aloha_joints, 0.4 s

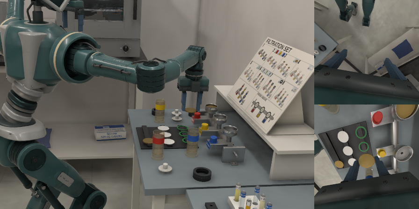R joints 81 86 -76 101 -89 95 -37, 386 -475 895, -1 1 -100, 79 -61 -1, 46. L joints 144 48 -103 115 -46 101 -113, 308 185 1120, 0 0 -100, 0 100 0, 110. Torso joints 306. Base. Camera -724 -1324 1391, 69 64 -33, 69 -72 5
[2.520, 0.846, -1.794, 2.014, -0.798, 1.760, -1.969, 1.00, 1.410, 1.493, -1.331, 1.764, -1.560, 1.656, -0.643, 0.42, 0.306, 0.000, 0.000, 0.000]

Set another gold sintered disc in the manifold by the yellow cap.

[2.516, 0.847, -1.790, 2.015, -0.799, 1.761, -1.968, 1.00, 1.561, 1.277, -1.435, 1.269, -1.613, 1.692, -0.923, 0.41, 0.306, 0.000, 0.000, 0.000]
